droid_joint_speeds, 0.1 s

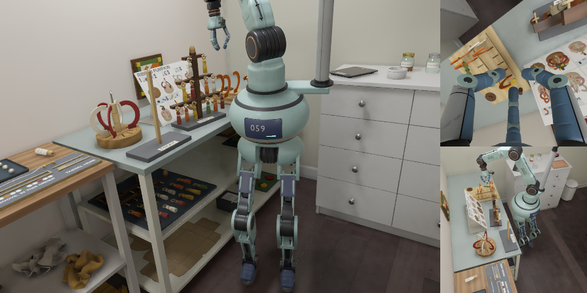R joints 142 29 94 0 66 -63, -415 -296 1085, 0 10 -99, 18 -98 -10, 30, tips 0 -23 147, 20 11 146, -20 11 146. Torso joints 288. Base. Camera 1241 202 1283, -87 -28 -40, -28 96 -7

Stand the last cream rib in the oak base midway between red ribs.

[0.35, 0.16, 0.12, -0.18, -0.26, 0.44, 0.79, 0.000, 0.000, 0.000, 0.000, 0.000, 0.000, 0.000, 0.000, 0.000, 0.000, 0.000, 0.000, 0.00]
